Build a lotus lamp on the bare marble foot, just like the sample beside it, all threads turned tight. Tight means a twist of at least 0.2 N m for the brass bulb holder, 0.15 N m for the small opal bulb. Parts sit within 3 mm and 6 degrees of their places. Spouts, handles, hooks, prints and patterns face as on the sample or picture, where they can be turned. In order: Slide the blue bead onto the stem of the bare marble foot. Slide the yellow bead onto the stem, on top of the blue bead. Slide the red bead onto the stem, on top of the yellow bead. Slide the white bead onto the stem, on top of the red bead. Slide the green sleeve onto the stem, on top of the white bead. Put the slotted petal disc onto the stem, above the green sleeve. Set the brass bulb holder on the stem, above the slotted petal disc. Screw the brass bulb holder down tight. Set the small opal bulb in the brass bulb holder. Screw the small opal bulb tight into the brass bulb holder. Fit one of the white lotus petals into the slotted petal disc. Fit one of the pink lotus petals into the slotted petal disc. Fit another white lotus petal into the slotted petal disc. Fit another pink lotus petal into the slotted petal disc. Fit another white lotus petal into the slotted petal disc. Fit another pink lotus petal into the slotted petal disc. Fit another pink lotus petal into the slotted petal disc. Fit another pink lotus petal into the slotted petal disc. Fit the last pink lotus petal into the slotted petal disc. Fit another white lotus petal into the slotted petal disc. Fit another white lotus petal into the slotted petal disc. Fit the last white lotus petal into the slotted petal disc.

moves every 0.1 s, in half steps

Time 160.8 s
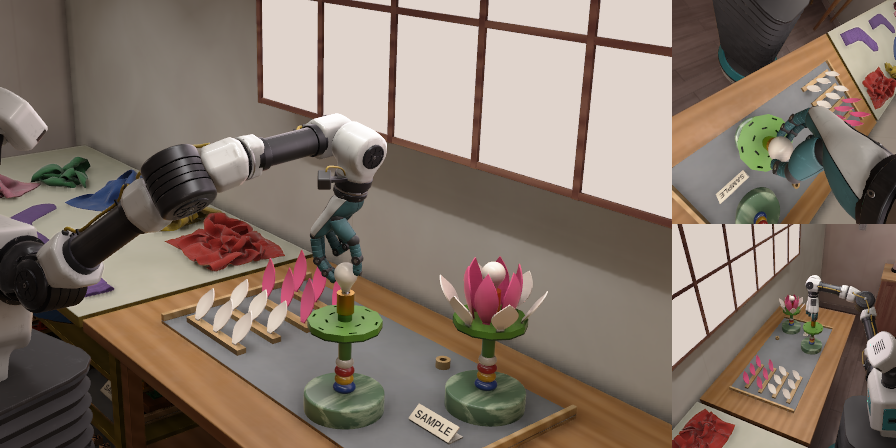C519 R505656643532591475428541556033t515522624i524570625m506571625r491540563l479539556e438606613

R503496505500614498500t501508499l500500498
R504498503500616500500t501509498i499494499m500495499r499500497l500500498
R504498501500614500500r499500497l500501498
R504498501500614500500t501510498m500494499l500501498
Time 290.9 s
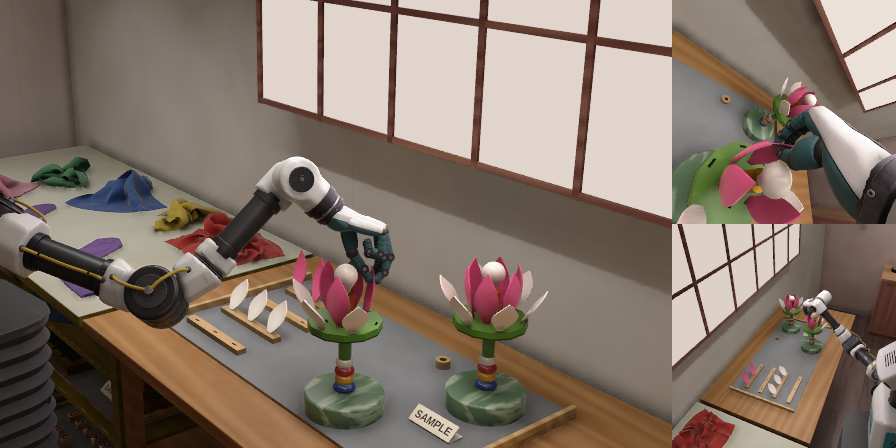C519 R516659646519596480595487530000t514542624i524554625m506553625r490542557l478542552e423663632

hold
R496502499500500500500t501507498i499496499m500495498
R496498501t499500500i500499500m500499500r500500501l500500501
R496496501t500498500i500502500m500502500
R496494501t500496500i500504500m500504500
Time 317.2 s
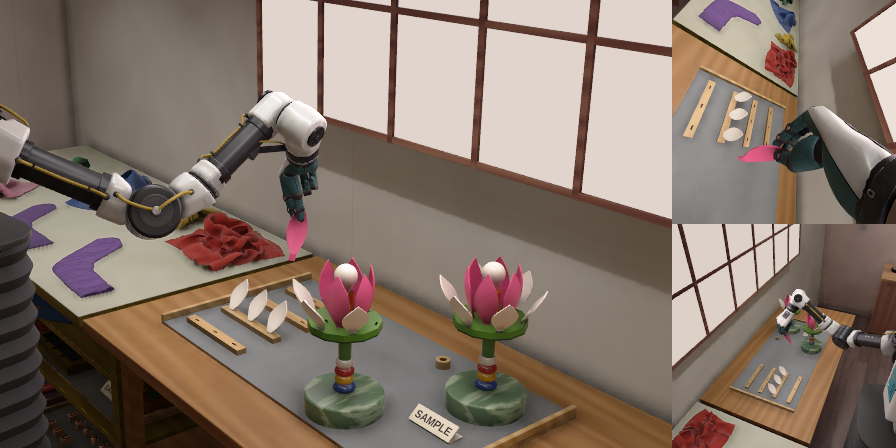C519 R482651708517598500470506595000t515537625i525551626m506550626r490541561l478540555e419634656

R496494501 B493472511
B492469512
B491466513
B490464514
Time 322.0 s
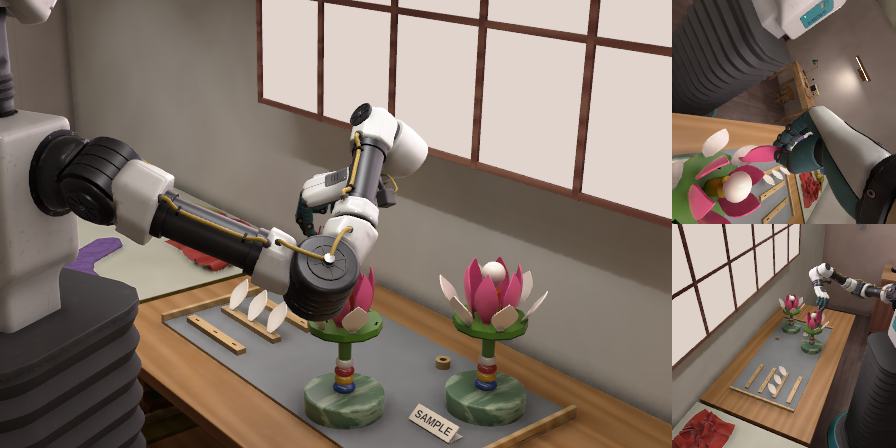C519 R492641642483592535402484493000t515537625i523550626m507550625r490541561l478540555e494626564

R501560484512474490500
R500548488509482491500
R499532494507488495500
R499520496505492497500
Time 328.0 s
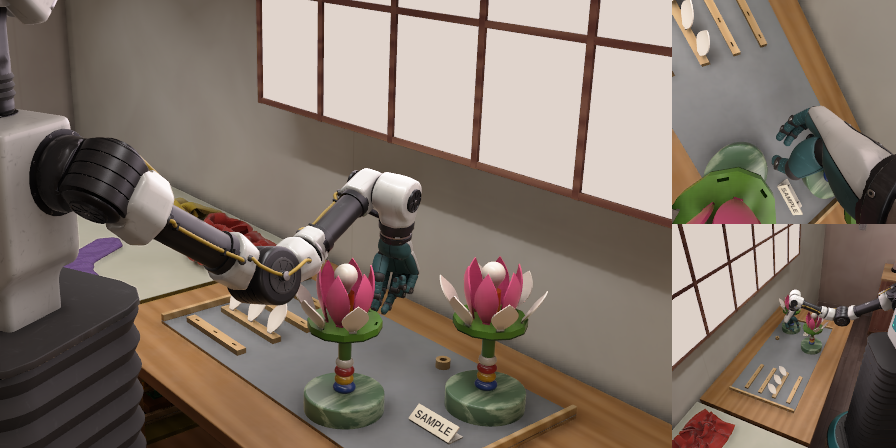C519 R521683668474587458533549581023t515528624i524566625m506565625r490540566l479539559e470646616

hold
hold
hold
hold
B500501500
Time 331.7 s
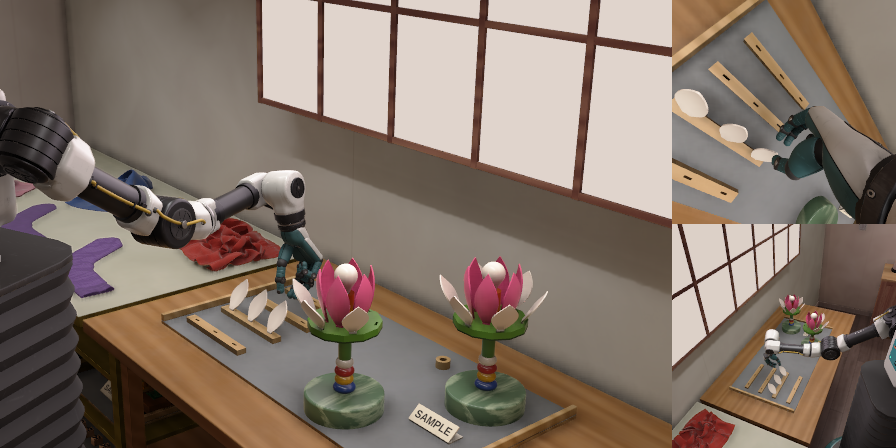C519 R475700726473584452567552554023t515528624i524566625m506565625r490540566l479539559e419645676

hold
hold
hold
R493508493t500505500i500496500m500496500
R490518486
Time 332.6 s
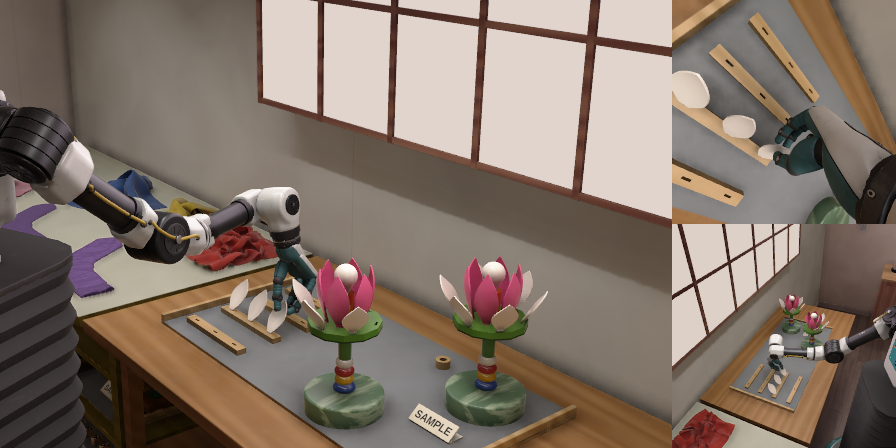C519 R473709721473584453567552553009t515535624i524559625m506559625r490540566l479539559e417651672

R491512491t500504500i500495500m500496500
R495504495t500504500i500496500m500496500
Rt500504500i500495500m500496500
Rt500505500i500495500m500496500
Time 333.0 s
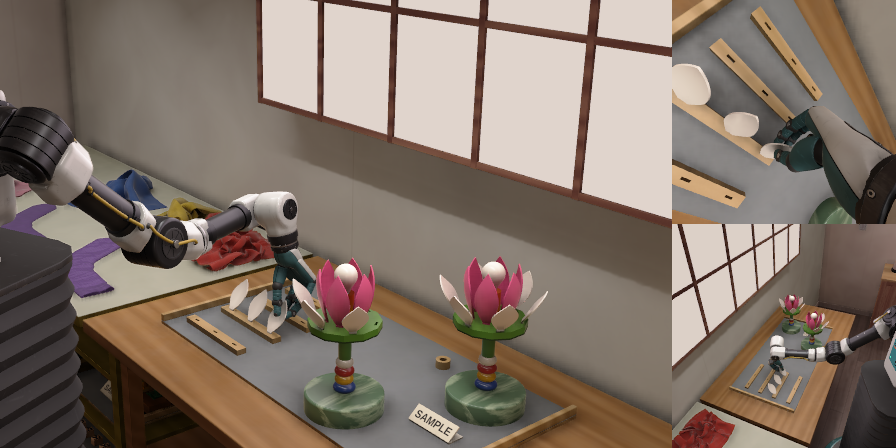C519 R472710720474584453567551553001t515538625i524554625m506554625r490540566l479539559e416652671

Rt500501500i500497500m500498500
Rt500505498i499499499m500499499r500500499l500500499
Ri499500499m500500499r500500497l500500498
Rt500508498i499498499m500497499l500500497
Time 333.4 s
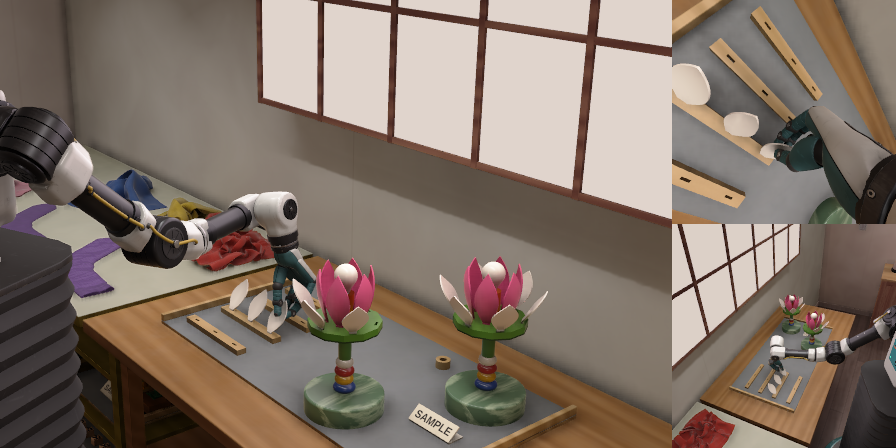C519 R472710720474584453567551553000t515539624i523553625m506554625r490540564l479539558e416652671

Rr500500497
Rt500506499r500501498l500501498
Rr500501498
Rl500501499
R498494500
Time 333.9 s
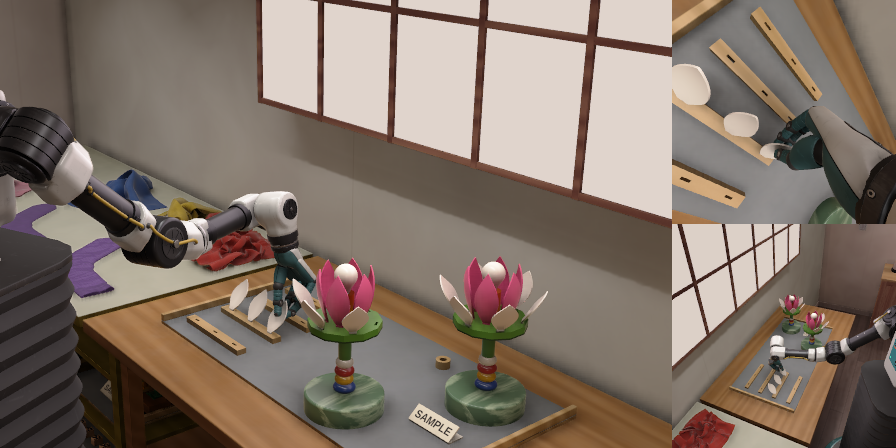C519 R472710720474584453567551553000t515539625i524553625m506553625r490541561l479540555e416652671

R498482500
R500468500
R500460500
R498462500
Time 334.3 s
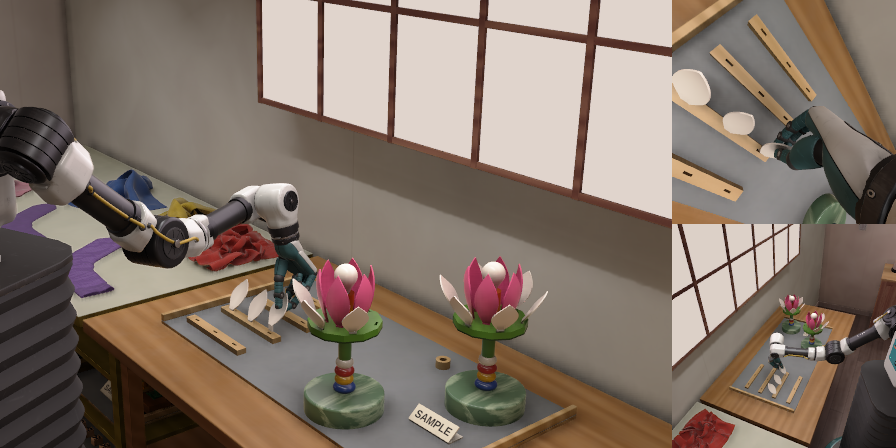C519 R473705720474584453567551553000t515540625i524553625m506553625r490541561l478540555e416652671

R498472500
R498484500
hold
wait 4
R496496497
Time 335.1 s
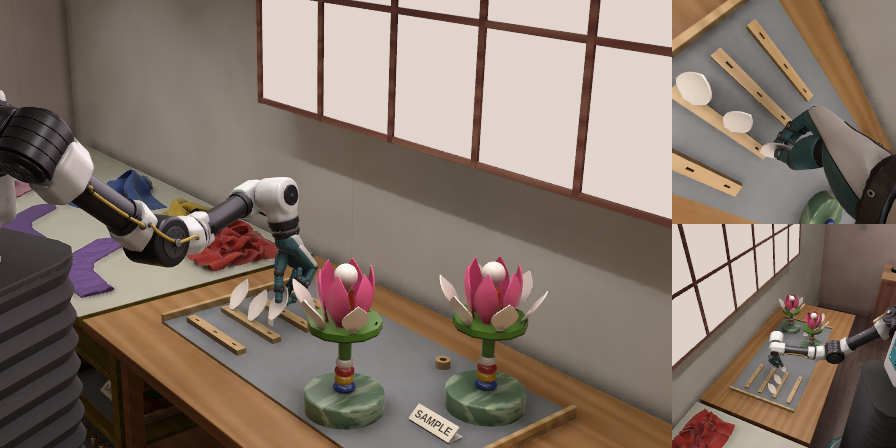C519 R473703720474584453567551553000t515540625i524553625m506553625r490541561l478540555e416652671

hold
hold
hold
R510488487500504500500
R524478474500510500500
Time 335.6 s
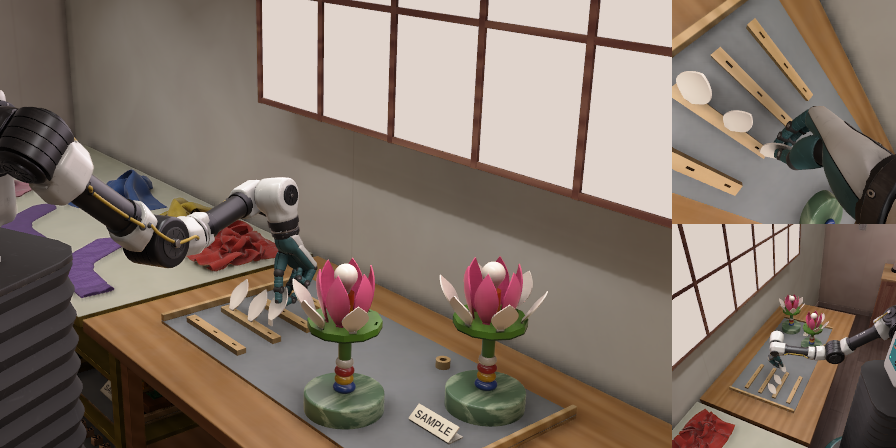C519 R473702720473584453568551553000t515540625i524553625m506553625r490541561l478540555e417652670

R546462453500516500500
R559450436500522500500
R570442426502526500500
R573440423502528498500
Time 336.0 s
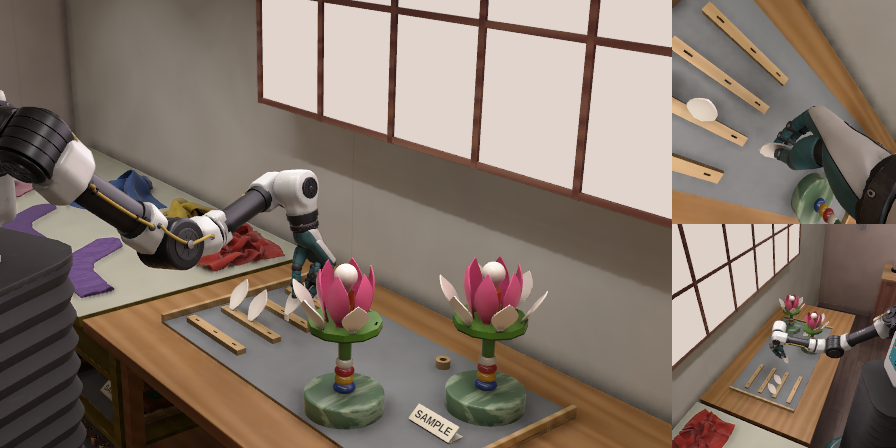C519 R484694709467584457574551543000t515540625i524553625m506553625r490541561l478540555e425651663

R571438422502528498500
R569438422500528498500
R569436420501526496500
R570438418503526496500
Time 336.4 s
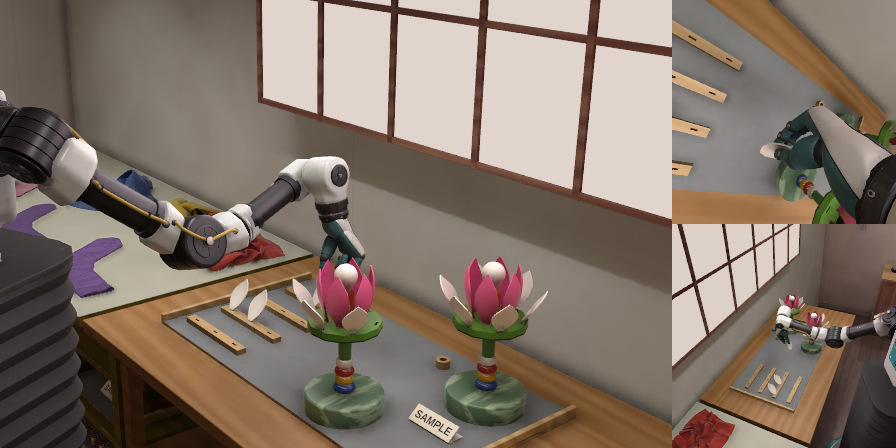C519 R498683694461585465582550529000t515540625i524553625m506553625r490541561l478540555e437647654

R570436416503528496500
R568436416505528497500
R566436417505528495500
R564438415505528493500
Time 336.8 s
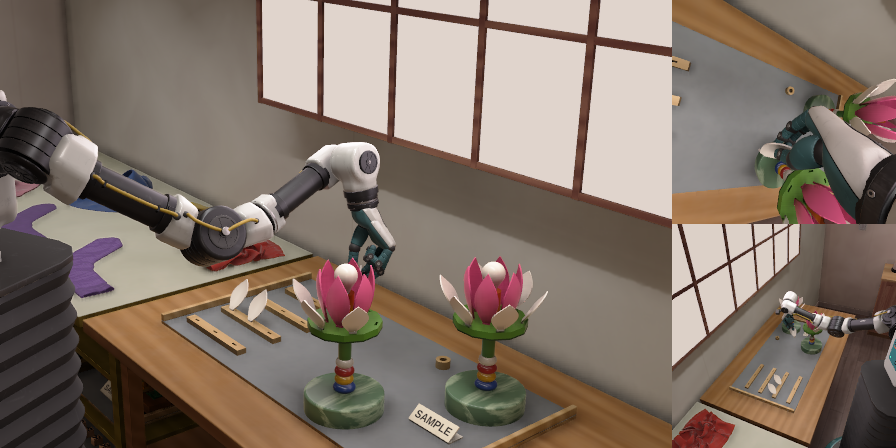C519 R512671678457587475587547515000t515540625i524553625m506553625r490541561l478540555e447639643

R561442410505528493500
R558446406505528493500
R551456399503528494500
R541468393501528496500
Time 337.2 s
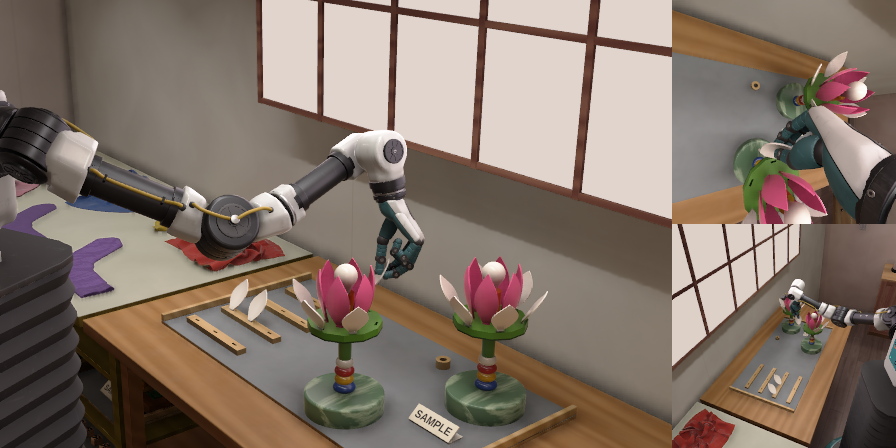C519 R524662660458589486590543499000t515540625i524553625m506553625r490541561l478540555e454631632

R525486397496526501500
R508498410493522505500
R495506430493518507500
R490506448495514507500
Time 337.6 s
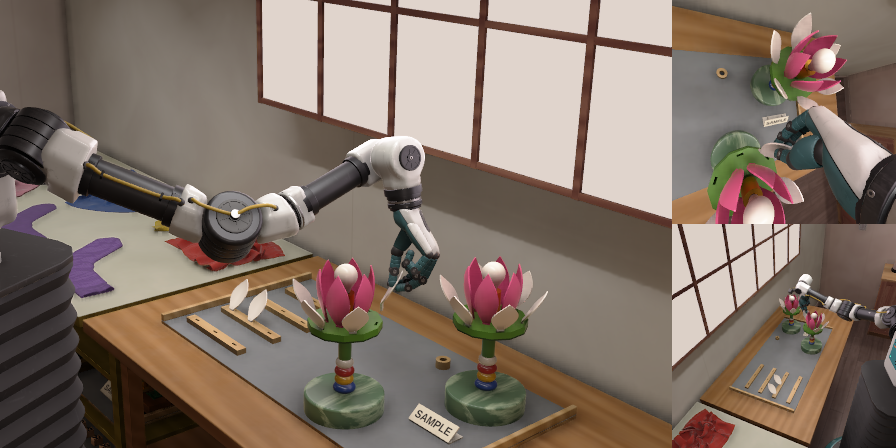C519 R528661643454588490588545483000t515540625i524553625m506553625r490541561l478540555e456627620

R487506466497512508500
R490506476497508506500
R490502484497506504500
R491500491
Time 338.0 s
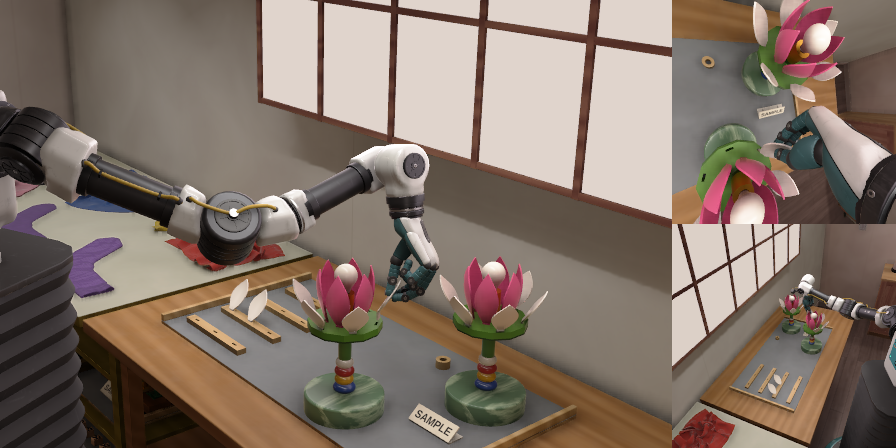C519 R526663637449586492585548477000t515540625i524553625m506553625r490541561l478540555e456626617

hold
R494498499
hold
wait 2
Rt501506498
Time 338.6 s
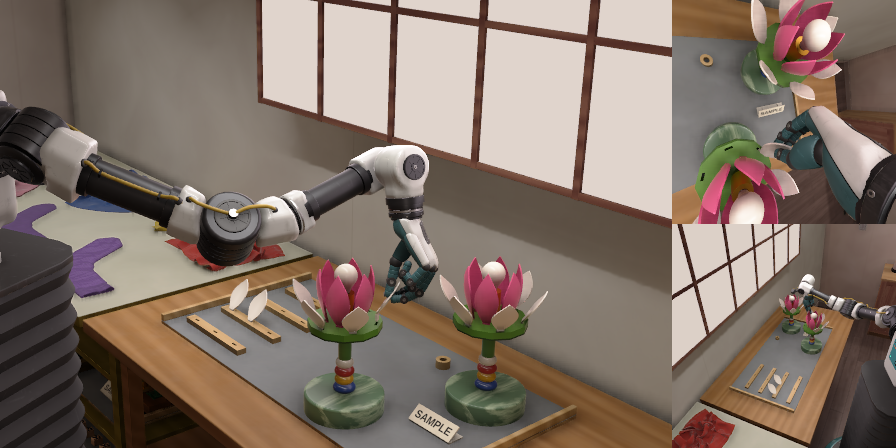C519 R526663637449586492585548476000t515540625i524553625m506553625r490541561l478540555e456626616

R494496501
hold
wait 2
R496500499502500500500
R496504499
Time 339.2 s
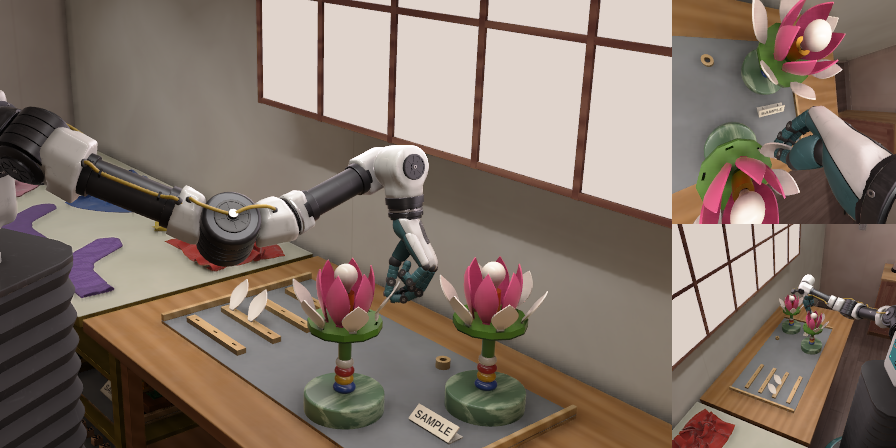C519 R526663637449586492584548477000t515540625i524553625m506553625r490541561l478540555e456626616

R496506499
R494508499
R494510501
R494512501
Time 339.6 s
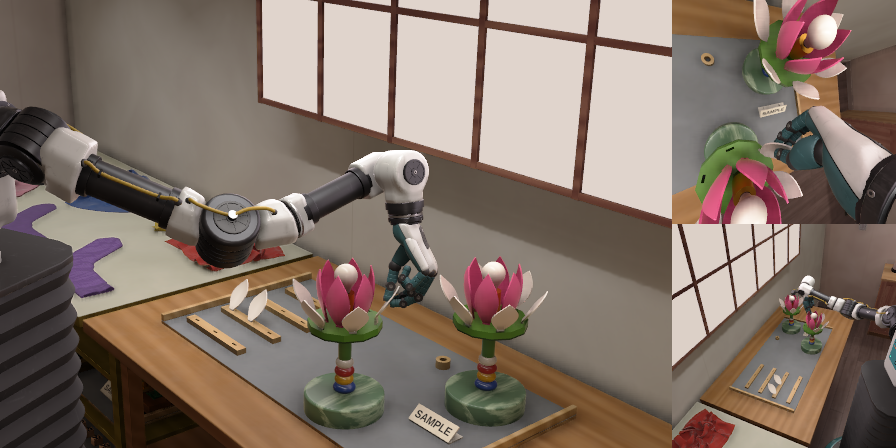C519 R526665637449586492584548477000t515540625i524553625m506553625r490541561l478540555e456627616

R492514501
R490516500
R490512500
R491510503
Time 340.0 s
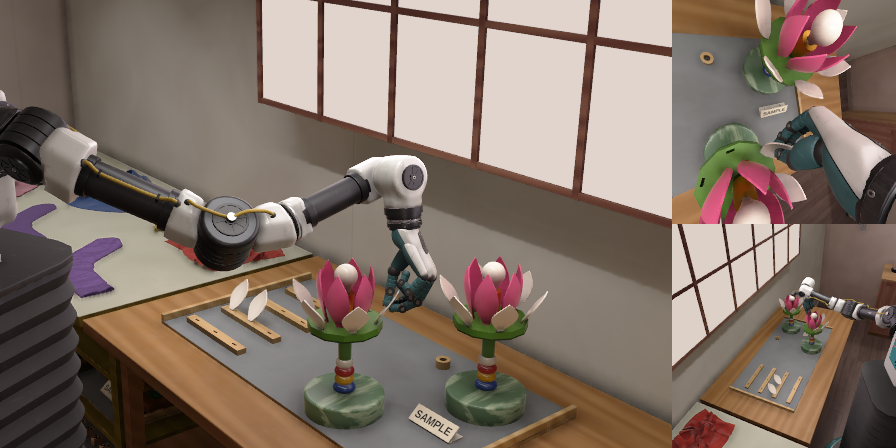C519 R526668637449586492585548477000t515540625i524553625m506553625r490541561l478540555e455628615

R491506503
hold
hold
hold
R494500499t501503499i500499500m500499499
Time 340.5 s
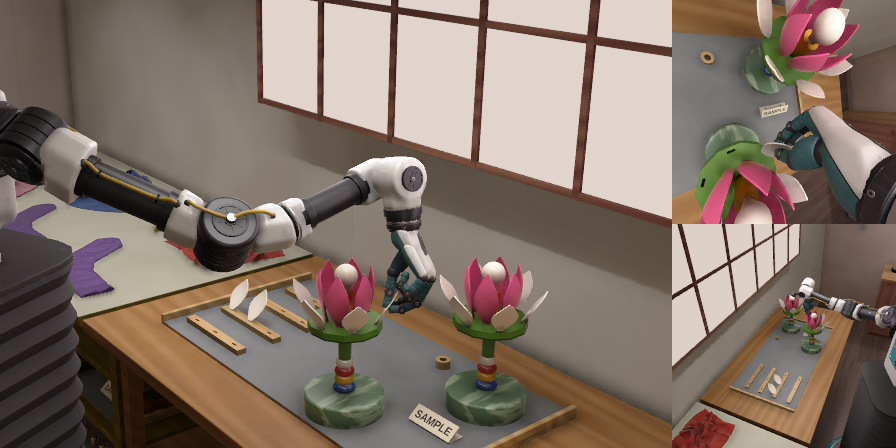C519 R525668637449586492585548477000t515540625i524553625m506553625r490541561l478540555e455628614

R496496499t500499500i500499500m500499500
Rt500498500i500502500m500502500
R496494499t500496500i500504500m500504500
R504484501t500490500i500512501m500511500r500500501l500500501
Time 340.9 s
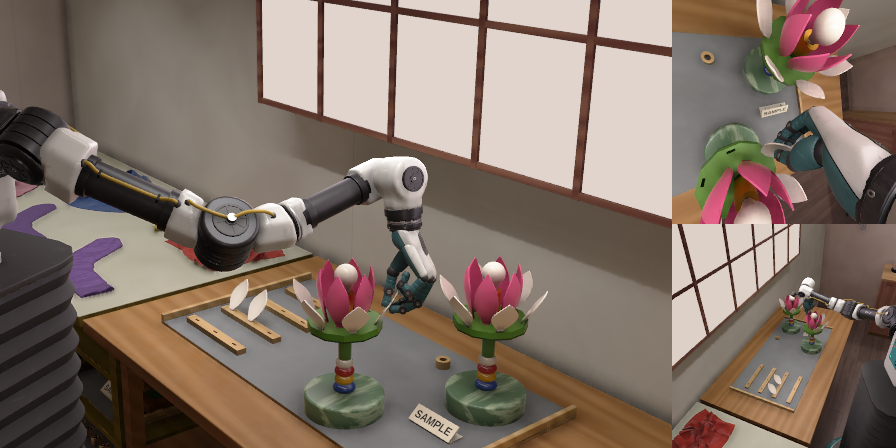C519 R525668637449586493584549477002t515538625i524555625m506554625r490541561l478540555e455628615

R512472502t500489500i500511500m500512500r500500502l500500502
R521462507500496498500m500509500l500499503
R524458512501492496500t500497499r500500502
R512476538503484496500r500500502l501499502
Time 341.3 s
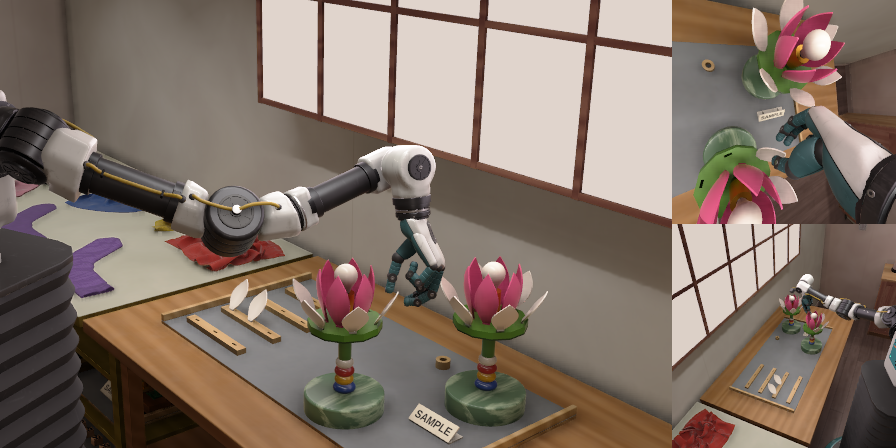C519 R530662638450586492585548479023t515528625i524565625m506566625r490541563l478539558e457625624

R492502565503478496500
R472524589502474500500r500500502
R458530599502474502500
R447532601503478507500r500499501
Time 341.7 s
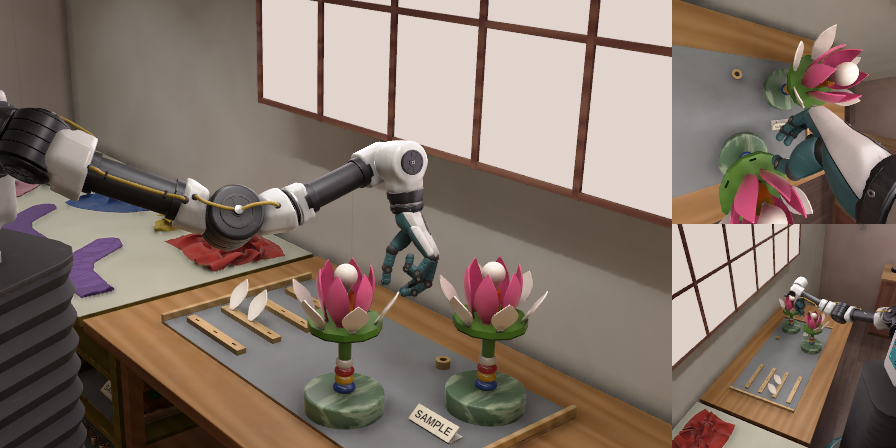C519 R527665654452586485587548494023t515528624i524565625m506566625r491541566l479539559e455628634

R442534598503480507500
R436534595501480508500
R435534593501480506500
R435532591503482507500
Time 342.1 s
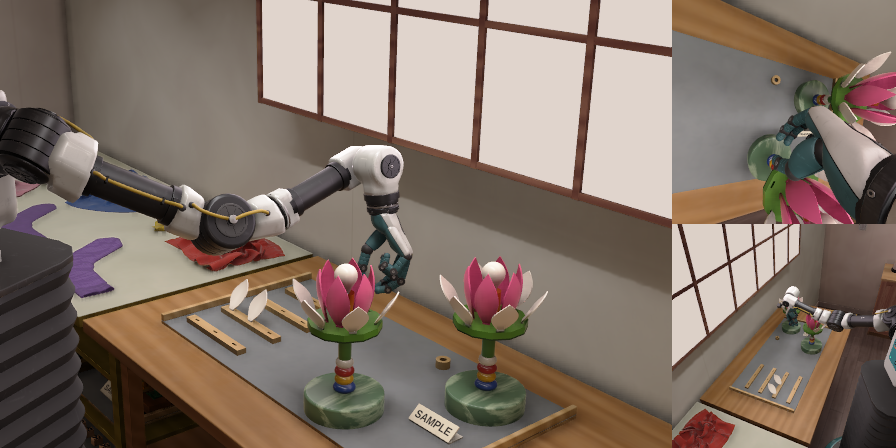C519 R516672673450584479585552506023t515528624i524565625m506566625r491540566l479539559e449635644

R435532593503482505500
R435532593503482505500
R433530593506482503500
R431530590506482503500
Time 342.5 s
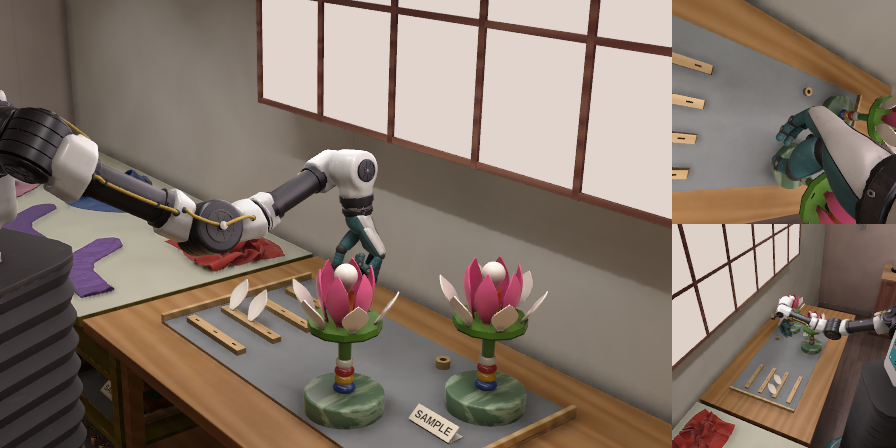C519 R504679691450583475582554518023t515528624i524565625m506566625r491540566l479539559e442640654

R431530590506482503500
R429532588506482503500
R429530588506482503500
R427530588506482501500
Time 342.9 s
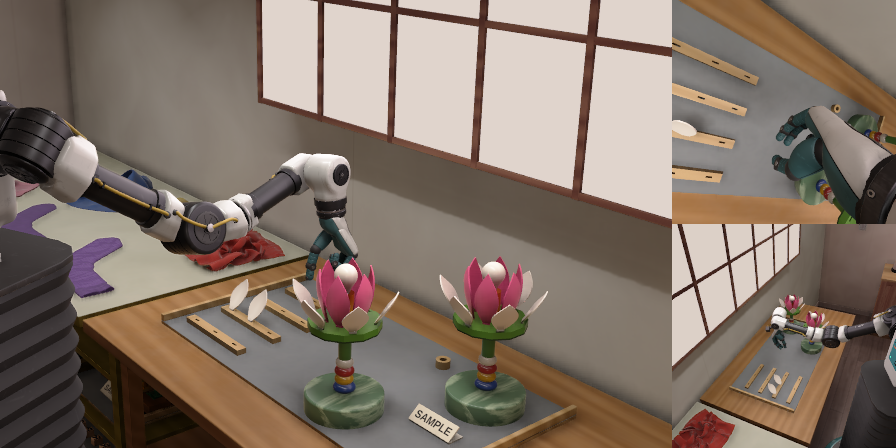C519 R490686708452583472578555530023t515528624i524565625m506566625r491540566l479539559e433643664

R427530590508482501500
R428532586508482501500
R428532584508480499500
R426532581508480499500
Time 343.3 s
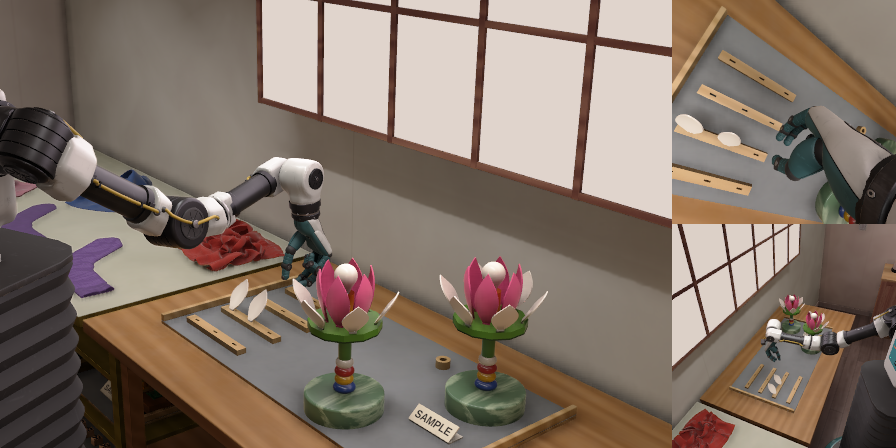C519 R477693726455584470573554542023t515528624i524566625m506566625r491540566l479539559e424644673

R430532574508480499500
R443528556506484499500
R460522534504488499500
R479512515
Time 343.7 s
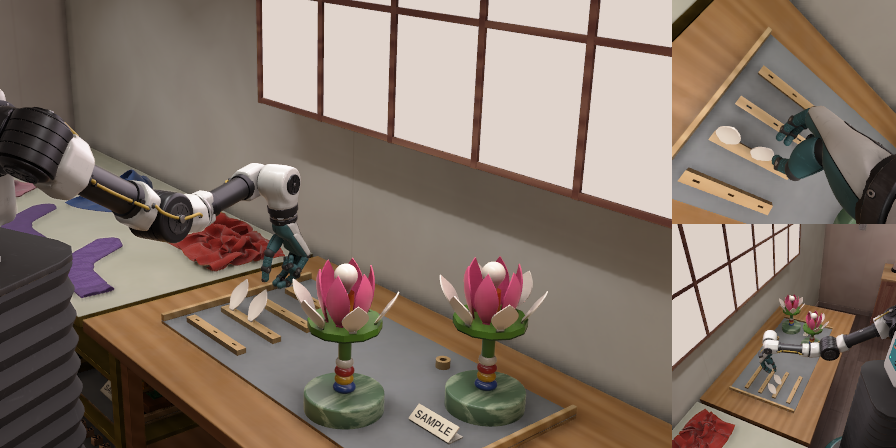C519 R466699738459585468568552552023t515528624i524566625m506566625r491540566l479539559e417643679

hold
R498498500500498500500
hold
hold
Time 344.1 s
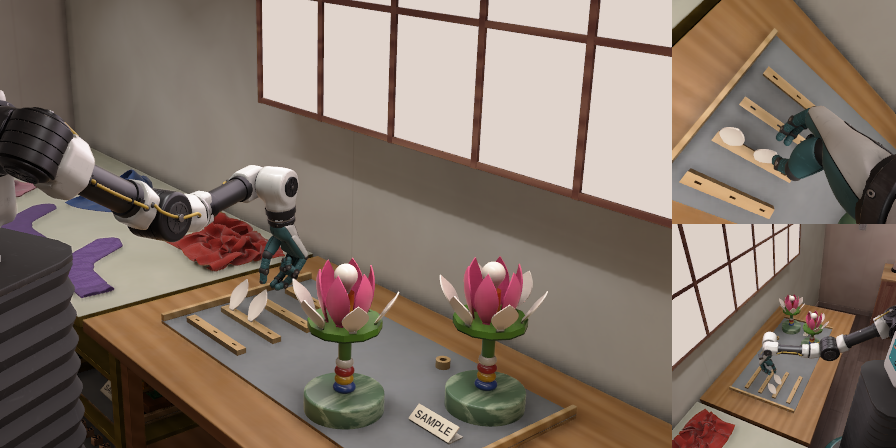C519 R465700738459585468567552554023t515528624i524566625m506566625r491540566l479539559e417642680

hold
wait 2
R499496496
hold
hold
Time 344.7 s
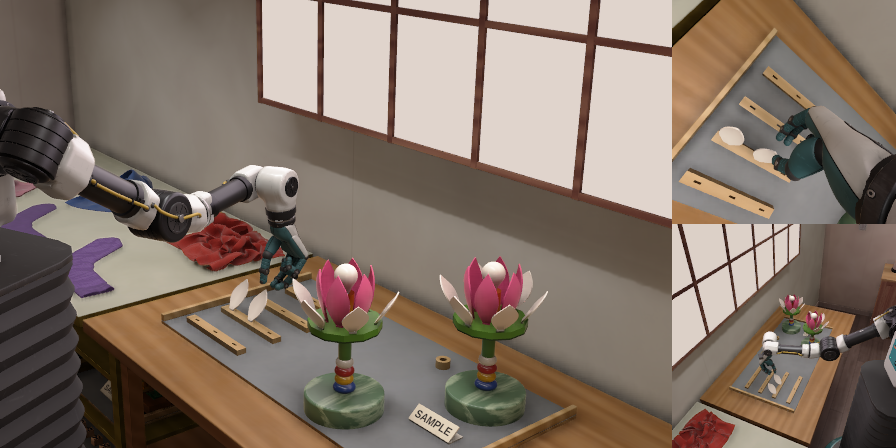C519 R466700738459585468567552554023t515528624i524566625m506566625r491540566l479539559e417643680

hold
R493506495t500503500i500495500m500496500
R487516490
R480530485i500495500m500496500
R478536482500502498500t500503501i500494500m500495500
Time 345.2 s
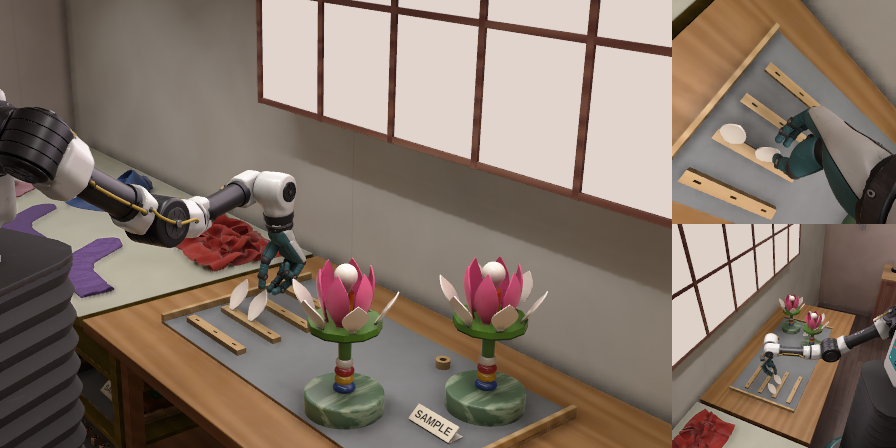C519 R464704737459585468567552554016t515531624i524561625m506562625r491540566l479539559e415646678

R480534485i500495500
R484526487t500503500i500494500m500495500
R489514492t500505500i500494500m500495500
Rt500506500i500494500m500495500
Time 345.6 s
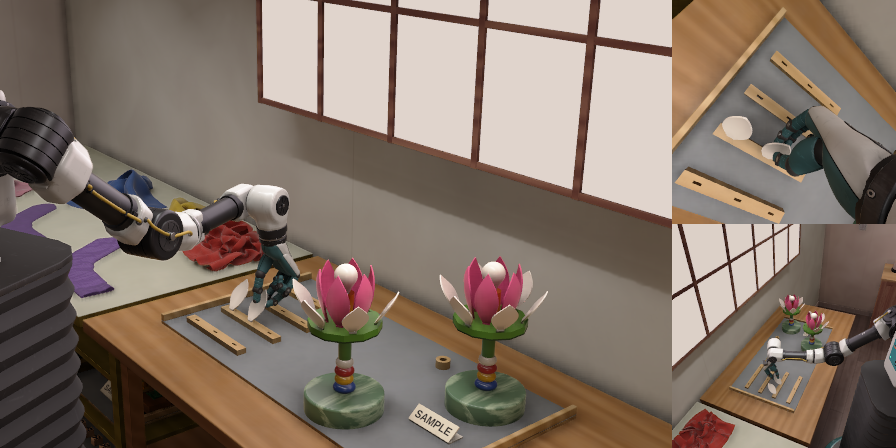C519 R461710734460586468567551553007t515534624i524555626m506557625r491540566l479539559e413650675

Rm500495500
Rt500505500m500495500
Rt500503499i499497499m500500499
R498488500t500505498i499496498m500500499r499501498l500501499
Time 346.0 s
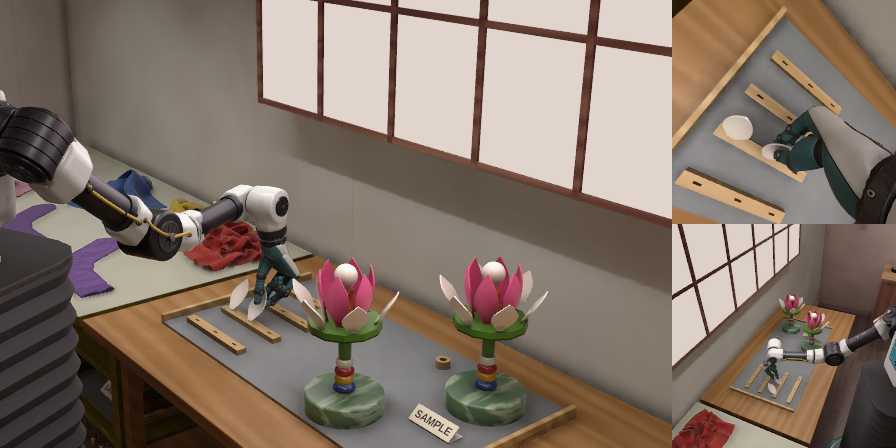C519 R461710734460586468567551553000t515538625i524552626m506552625r491540566l479539559e413650675

R498474500r500500497l500500498
R500462500t500507498i499495498m500497499
R500460500m500497500r500500497l500500498
R500468500t501506499l500501498
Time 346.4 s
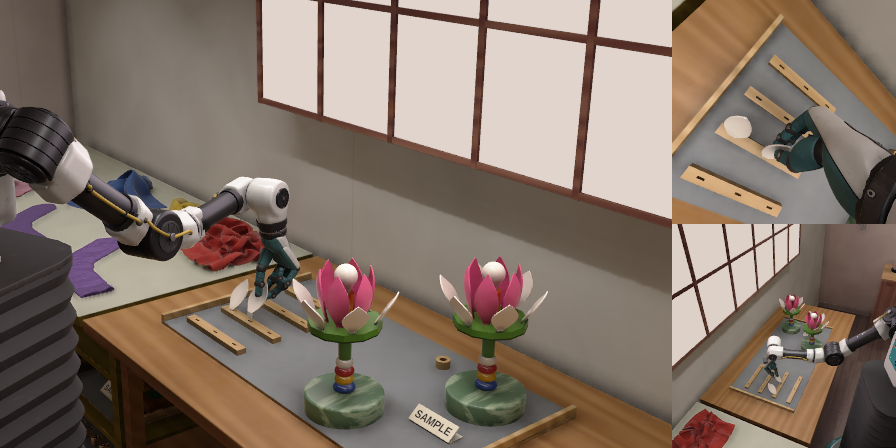C519 R461705734460586468568551553000t515538624i524550625m506553625r490540563l479539557e413650675

R498478500
hold
hold
hold
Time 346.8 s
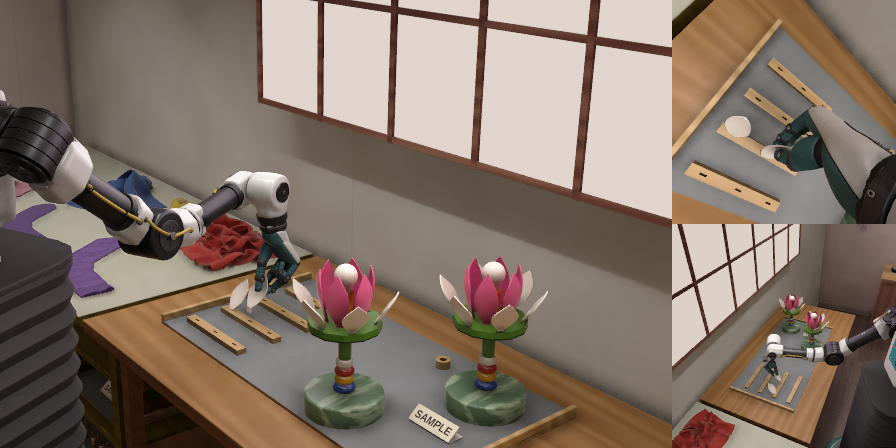C519 R461702735460586468567551553000t515538625i524550625m506553626r490540562l479540556e413650675

R504488485500494500500
R515476468502488500500
R529462444502478500500
R536450427502470500500
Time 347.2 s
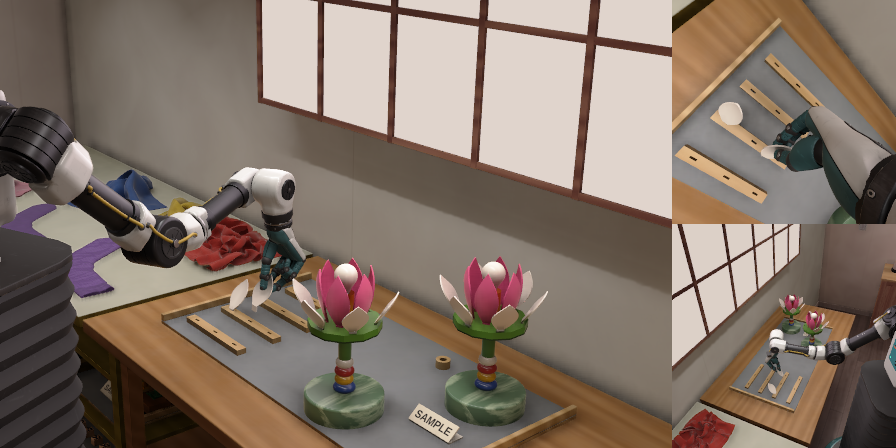C519 R466698727463586465562551560000t515538625i524550625m506553626r490540562l479540556e416652671

R542440412502466498500i499496499m500497498r500501499l500500499
R545436406504464499500
R546436404505462497500
R545438406505462495500
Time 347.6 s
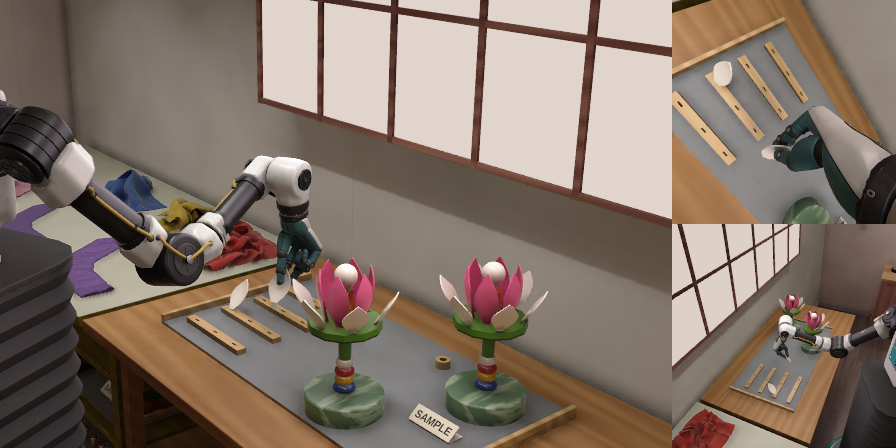C519 R475686709475588460546548575000t515538625i524550626m507552625r490541561l478540555e425656656

R547440406505462493500
R549440407506460491500
R547440406504460490500
R547440406501460492500
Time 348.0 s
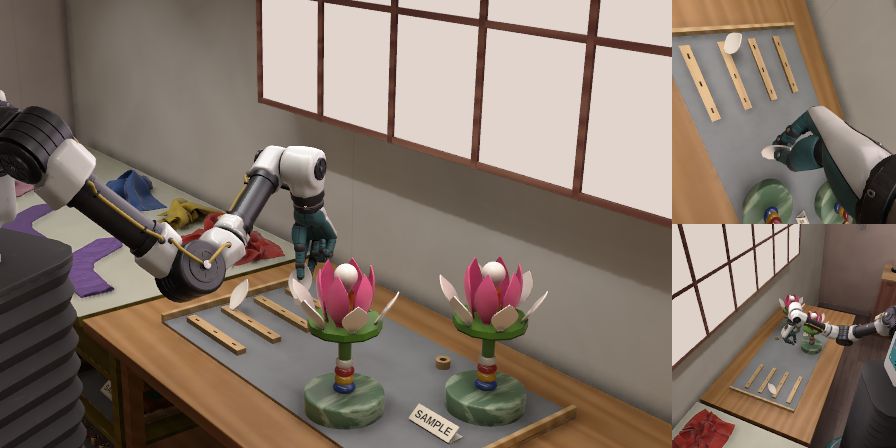C519 R486676690492590458527543586000t515538625i524550626m507552625r490541561l478540555e437653636

R547438406499460492500
R545438408497460491500
R539450419497464491500t502507498i499497499
R531462432495470493500
